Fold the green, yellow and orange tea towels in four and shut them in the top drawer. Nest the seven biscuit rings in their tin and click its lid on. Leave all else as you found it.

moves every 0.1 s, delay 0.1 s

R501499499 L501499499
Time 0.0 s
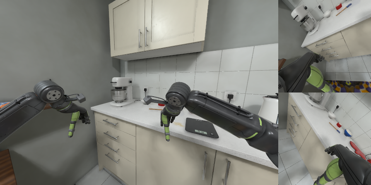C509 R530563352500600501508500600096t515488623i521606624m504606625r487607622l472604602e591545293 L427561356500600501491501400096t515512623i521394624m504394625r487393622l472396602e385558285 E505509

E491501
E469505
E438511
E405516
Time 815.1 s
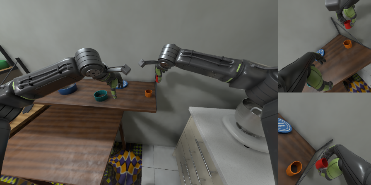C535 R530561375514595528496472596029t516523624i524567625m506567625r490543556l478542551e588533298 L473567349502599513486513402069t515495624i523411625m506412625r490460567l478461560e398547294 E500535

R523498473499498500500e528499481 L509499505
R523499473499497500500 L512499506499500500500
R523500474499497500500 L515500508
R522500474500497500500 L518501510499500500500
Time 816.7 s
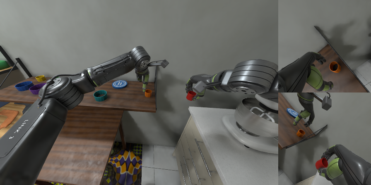C535 R561564337510595529483472595029t516523624i524567625m506567625r490543556l478542551e625542262 L510573370500600501485501401069t515495624i523411625m506412625r490460567l478461560e438545309 E500535

R500499495 L512504506
L506502502
L501500499500500500500
R499498499
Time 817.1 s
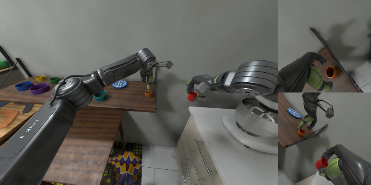C535 R562564336510595529483473595029t515523624i523567626m506567625r490543556l478542551e626543261 L515575373500600500485500401069t515495624i523411625m506412625r490460567l478461560e445546310 E500535

hold
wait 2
R498499499
L498498498
hold
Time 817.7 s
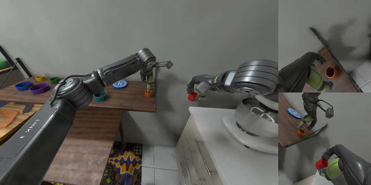C535 R562564336510595529483473595029t515523624i523567626m506567625r490543556l478542551e626543261 L515575373499600500485500401069t515495624i523411625m506412625r490460567l478461560e446546310 E500535

R498499499
hold
hold
L498506500
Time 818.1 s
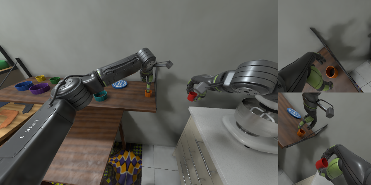C535 R562564336510595529483473595029t515523624i523567626m506567625r490543556l478542551e626543261 L514575372500600500485500401069t515495624i523411625m506412625r490460567l478461560e446546310 E500535

L498512501
L498515501500500499500
L499515501
L499515500
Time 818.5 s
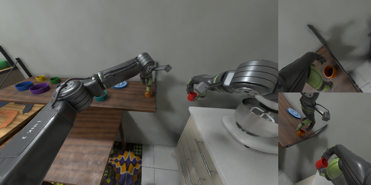C535 R562564336510595529483473595029t515523624i523567626m506567625r490543556l478542551e626543261 L514581373500600500485500401069t515495624i523411625m506412625r490460567l478461560e445548310 E500535

L499514500
L499508500e500502500
L499502499
hold
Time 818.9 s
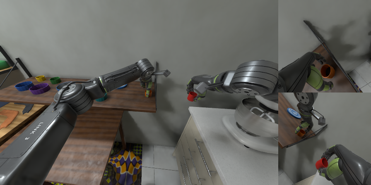C535 R562565336510595529483473595029t515523624i523567626m506567625r490543556l478542551e626543261 L514586374500600500485500401069t515495624i523411625m506412625r490460567l478461560e444552310 E500535

hold
Lt500494500i500505500m500505500
hold
Lt500494500i500505500m500505500
Lt500495500i500505500m500505500
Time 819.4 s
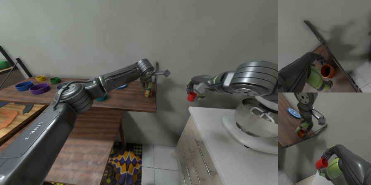C535 R562565336510595529483473595029t515523624i523567626m506567625r490543556l478542551e626543261 L514586374500600500485500401061t515491624i523415625m506415625r490460567l478461560e444551310 E500535

Lt500496500i500505500m500505500
Lt500496500i500505500m500505500
Lt500496500i500505500m501505500
Lt500496500i500505500m501505500
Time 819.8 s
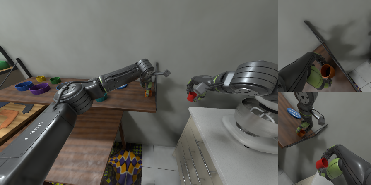C535 R562565336510595529483473595029t515523624i523567626m506567625r490543556l478542551e626543261 L514586374500600500485500401050t515486624i523421625m506421625r490460567l478461560e444551310 E500535

Lt500496500i500505500m500505500
Lt500496500i500505500m500505500
Lt500501500i500501500m500505500
Rt499509499 Lt500501500i500501500m499500500
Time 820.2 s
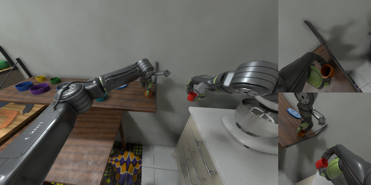C535 R562565336510595529483473595029t515523624i523567626m506567625r490543556l478542551e626543261 L514586374500600500485500401041t515482624i523426626m506427625r490460567l478461560e444551310 E500535

Lt500495499i500503499m500501499r500499499l501500499
Lt501489499i500505499m500502499r500500497l501500497
Lm500503499
Lm500504499r500500497l501500497
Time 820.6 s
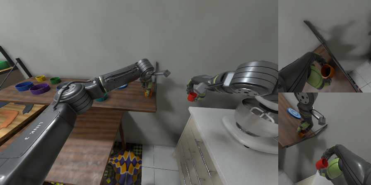C535 R562565336510595529483473595029t514523625i523567625m506567625r490543556l478542551e626543261 L514586374500600500485500401040t515482624i524427625m506428625r490460565l479461558e444551310 E500535

Rt502509498i500495499m500496499 Li499505499r500500497l501499497
Lr500500497
Lr500500497l500500498
Lr500500497l500500498
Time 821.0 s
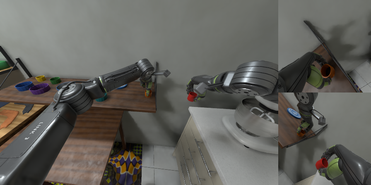C535 R562565336510595529483473595028t515523625i524567626m506567625r490543556l478542551e626543261 L514586374500600500485500401039t515482624i524427625m506428625r490460561l479460555e444551310 E500535

hold
Lr500499498l500499498
hold
hold
L498493498r499499499l500499499
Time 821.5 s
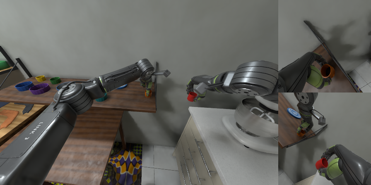C535 R562565336510595529483473595028t515523625i524567626m506566625r490543556l478542551e626543261 L514586374500600500485500401039t515482624i523427625m506429625r491460558l479460552e444551310 E500535

L497486497
L496479496
L494475495r500499499l500499500
L487476492
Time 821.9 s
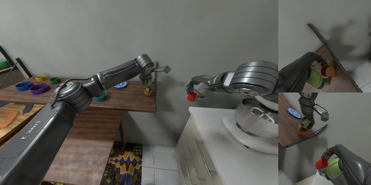C535 R562565336510595529483473595028t515523625i524567626m506566625r490543556l478542551e626543261 L514580373500600500485500401039t515482624i523427625m506429625r490459557l478459551e444549310 E500535

L479480490
L473487488r500499499
L470492487
L469494487e471498495
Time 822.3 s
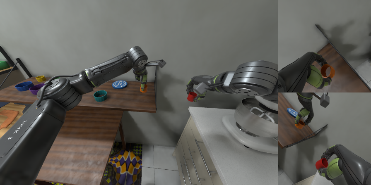C535 R562565336510595529483473595028t515523625i524567626m506566625r490543556l478542551e626543261 L505573369500600500485500401039t515482624i523427625m506429625r490458556l478458551e436546309 E500535

L471494487e473496494
L471494486
L470493486
Rt502509498 L470494487
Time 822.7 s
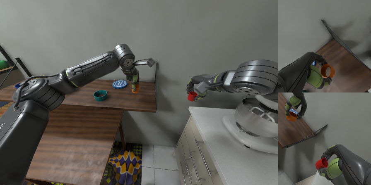C535 R562564336510595529483473595028t515523625i524567626m506566625r490543556l478542551e626543261 L492570364500600501485501401039t515482624i523427625m506429625r490457556l478458551e423545307 E500535

L470494487
L470494487
L470494487
L471494487
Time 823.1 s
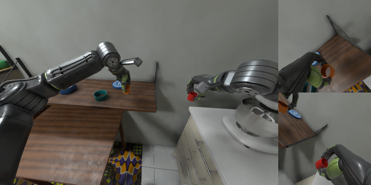C535 R562564336510595529483473595028t516523624i524567626m506566625r490543556l478542551e626543261 L480568359500600500485500401039t515482624i523427625m506429625r490457556l478458551e411546302 E500535

L471494487
L470493487
L470494487
L473494488e480498485
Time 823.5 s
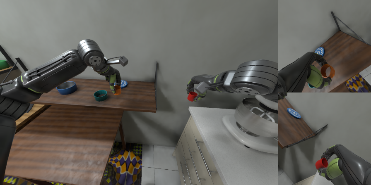C535 R562564336510595529483473595028t516523624i524567626m506566625r490543556l478542551e626543261 L467566354500600500485500401039t515482624i523427625m506429625r490457556l478458551e401547296 E500535

L476495489
L481495491
L486497493
L492498496
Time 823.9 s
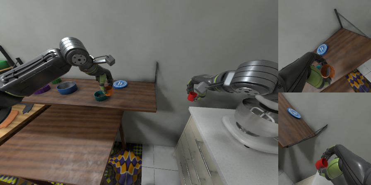C535 R562564336510595529483473595028t516523624i524567626m506566625r490543556l478542551e627543261 L458564350500600500485500401039t515482624i523427625m506429625r490457556l478458551e393547290 E500535

hold
hold
hold
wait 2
B497505499
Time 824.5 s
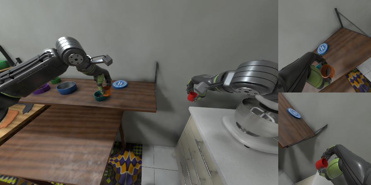C535 R562564336510595529483473595028t516523624i524567626m506566625r490543556l478542551e627543261 L457564349500600500485500401039t515482624i523427625m506429625r490457556l478458551e391547289 E500535

B491513498
B484523497
B477532496
B472540495
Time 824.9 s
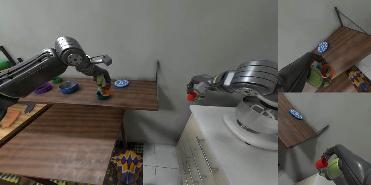C535 R561565335509595529484473595028t516523624i524567626m506566625r490543556l478542551e624543260 L456564349500600500485500401039t515482624i523427625m506429625r490457556l478458551e389547287 E500535

B468546494
B465551494
R501500501500500500500 B463554493
B463554493
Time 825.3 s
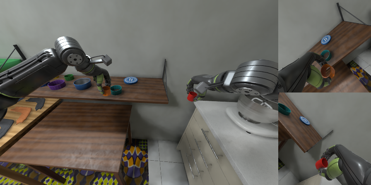C535 R561564336510595529483473595028t516523624i524567626m506566625r490543556l478542551e629543264 L457564349500600500485500401039t515482624i523427625m506429625r490457556l478458551e394547291 E500535

B463553493
B464552494
B467548494
B471542495
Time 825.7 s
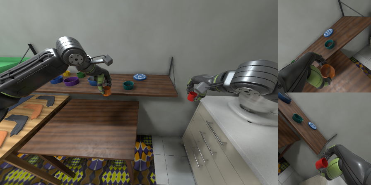C535 R562564336510595529483472595028t516523624i524567626m506566625r490543556l478542551e629543264 L457564349500600500485500401039t515482624i523427625m506429625r490457556l478458551e394547291 E500535

B476534496
B482526497
B488517497
B494508498
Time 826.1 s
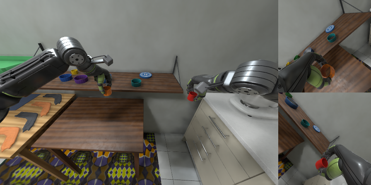C535 R562564337510595530483472595028t516523624i524567626m506566625r490543556l478542551e629543263 L458564350501600500485500401039t515482624i523427625m506429625r490457556l478458551e394547291 E500535

B501505500
B508509500
B513518499
B519528498
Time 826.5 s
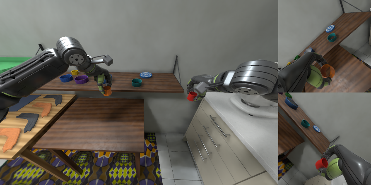C535 R562564337509595530483472595028t516523624i524567626m506566625r490543556l478542551e625543262 L457564350500600500485500401039t515482624i523427625m506429625r490457556l478458551e391547290 E500535

B524536498
B528542498
B532547497
B535552497
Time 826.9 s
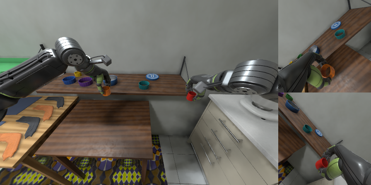C535 R561564336510595530483472595028t516523624i524567626m506566625r490543556l478542551e629543261 L456564350500600500485500401039t515482624i523427625m506429625r490457556l478458551e394547287 E500535

B537554497
Rt500509498i499495499 B538555497
B539555496
B538555497
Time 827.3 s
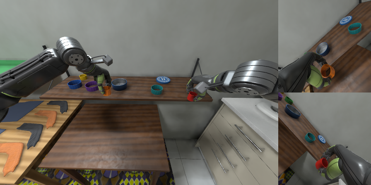C535 R562564336510595529483473595029t516523624i524567626m506566625r490543556l478542551e629543259 L457564349500600500485500401039t515482624i523427625m506429625r490457556l478458551e394547287 E500535

B536553497
R500499498 B533549497
B530544497
B526539498
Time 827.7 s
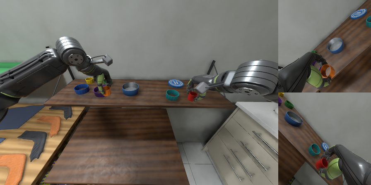C535 R562564336510595529483473595029t515523624i524567626m506566625r490543556l478542551e630543259 L457564349501600500485500401039t515482624i523427625m506429625r490457556l478458551e395547287 E500535

B521531498
B516523499
B511515499
hold
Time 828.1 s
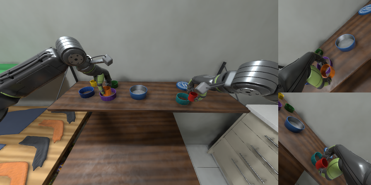C535 R562564335510595529483473595029t515523624i524567626m506566625r490543556l478542551e629543259 L457564349501600500485500401039t515482624i523427625m506429625r490457556l478458551e394547288 E500535

hold
hold
hold
hold
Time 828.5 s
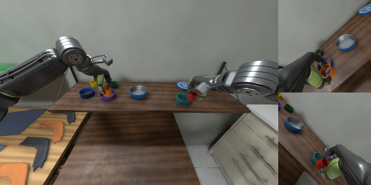C535 R562564336510595530483472595029t515523624i524567626m506566625r490543556l478542551e626543261 L457564349500600500485500401039t515482624i523427625m506429625r490457556l478458551e391547290 E500535

hold
hold
hold
hold
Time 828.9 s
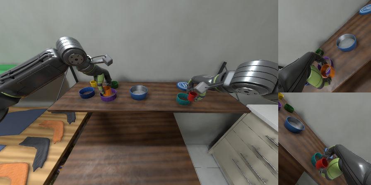C535 R562564336510595529483473595029t515523624i524567626m506566625r490543556l478542551e627543261 L457564349500600500485500401039t515482624i523427625m506429625r490457556l478458551e392547289 E500535

Li500504500m499503500r500499500
hold
hold
hold
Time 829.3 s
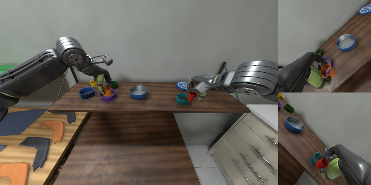C535 R562564336510595529483472595029t515523624i524567626m506566625r490543556l478542551e626543261 L457564349500600500485500401039t515481624i524427626m505428626r490457556l478458551e391547289 E500535

hold
hold
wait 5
R494499502500499500500
R489499506500498500500
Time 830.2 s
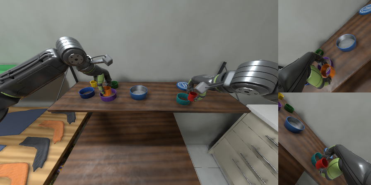C535 R562564336510595529483473595029t515523624i524567626m506566625r490543556l478542551e627543261 L457564349500600500485500401039t515481624i524427626m505428626r490457556l478458551e392547289 E500535

R483500511500497500500
R479500514500496500500
R475500516500495500500
R474500517500494500500
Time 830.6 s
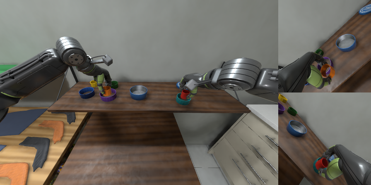C535 R554565342508595529478473594029t515523624i524567626m506566625r490543556l478542551e623541268 L457564349500600500485500401039t515481624i524427626m505428626r490457556l478458551e392547289 E500535

R473499517500494500500
R473499517500495500500
R473500517500495500500e482493521
R474500517500494500500
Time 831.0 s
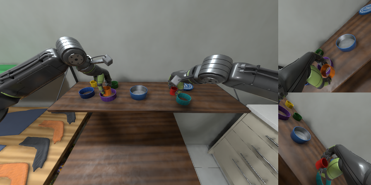C535 R542565350506595529470474592029t515523624i524567626m506566625r490543556l478542551e616539278 L457564349500600500485500401039t515481624i524427626m505428626r490457556l478458551e392547289 E500535

R474500516500494500500
R473501516500495500500
R472502516500495500500
R473503515500495500500
